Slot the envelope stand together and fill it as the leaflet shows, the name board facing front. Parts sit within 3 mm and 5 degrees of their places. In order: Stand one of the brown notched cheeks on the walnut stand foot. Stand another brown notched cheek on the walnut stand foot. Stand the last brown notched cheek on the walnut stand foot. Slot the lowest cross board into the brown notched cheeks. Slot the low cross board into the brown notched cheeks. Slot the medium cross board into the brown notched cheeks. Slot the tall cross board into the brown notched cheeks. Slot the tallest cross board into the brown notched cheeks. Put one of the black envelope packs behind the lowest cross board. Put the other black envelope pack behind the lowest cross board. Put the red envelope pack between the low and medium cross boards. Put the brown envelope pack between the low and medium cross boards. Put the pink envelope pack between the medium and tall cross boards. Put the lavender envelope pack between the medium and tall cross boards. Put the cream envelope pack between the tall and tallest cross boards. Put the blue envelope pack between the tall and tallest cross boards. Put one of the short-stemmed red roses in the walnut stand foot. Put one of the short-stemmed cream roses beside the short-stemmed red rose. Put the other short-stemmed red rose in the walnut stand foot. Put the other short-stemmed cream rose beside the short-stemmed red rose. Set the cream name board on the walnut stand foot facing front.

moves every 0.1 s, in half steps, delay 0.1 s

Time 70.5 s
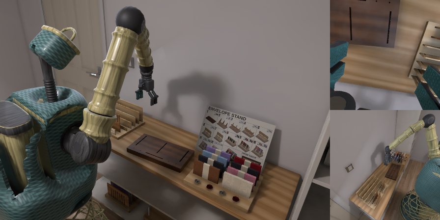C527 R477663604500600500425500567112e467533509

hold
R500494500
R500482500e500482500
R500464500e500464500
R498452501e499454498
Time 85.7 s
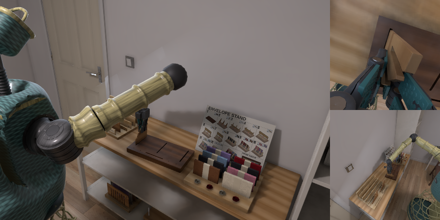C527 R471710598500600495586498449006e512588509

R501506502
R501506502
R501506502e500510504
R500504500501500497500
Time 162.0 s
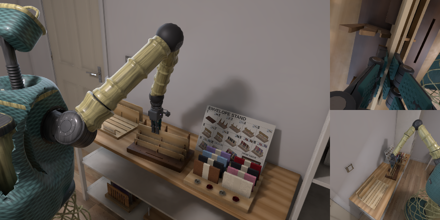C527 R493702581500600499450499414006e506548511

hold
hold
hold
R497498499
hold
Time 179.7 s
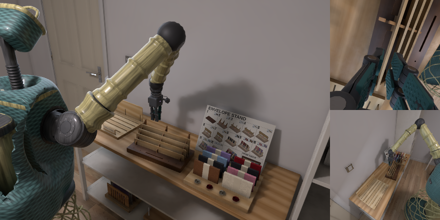C527 R491683593500600499449500414016e507545505

R440504590
R440506590500502500500e462520580
R439506588502504499500
R439506588503504501500
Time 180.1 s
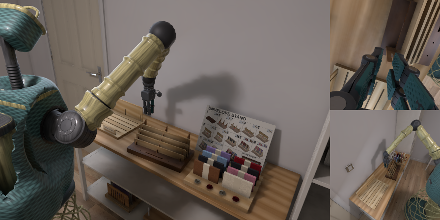C527 R478683612500600498448498415019e498547521

R439506588
R439506588501502502500
R442506589502504499500
R442506589502504499500e452534567
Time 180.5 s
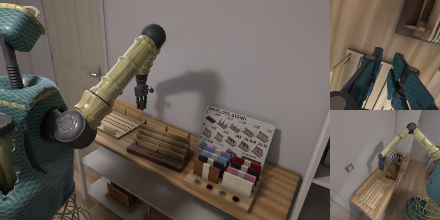C527 R466684631500600498445498416019e488552538

R439506588
R439506588503504501503
R441506587
R441506587
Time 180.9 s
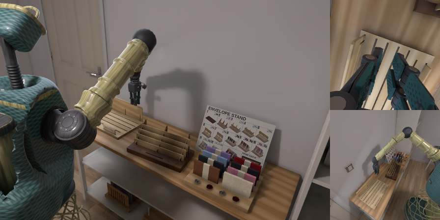C527 R453685650500600499443499418022e477560552

R441506587500502500500
R441506587500504500500
R441508587503504501500e443558554
R439506588504504500500e442562552
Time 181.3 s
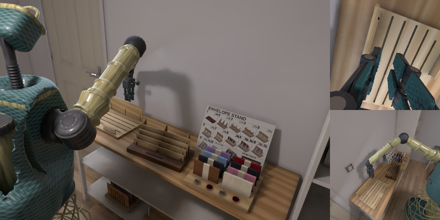C527 R441686669500600498442498419022e464571565

R442506589
R442506586502502499500
R451516573
R463522557502504499500
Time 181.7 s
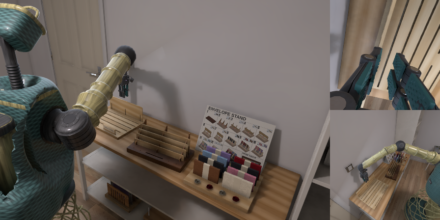C527 R428688688500600498440498420022e450586577

R480524534
R493522513
R501514502
hold
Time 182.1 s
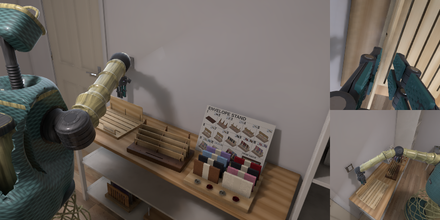C527 R424693694500600499439499421022e442597582

hold
hold
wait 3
R502500499
hold
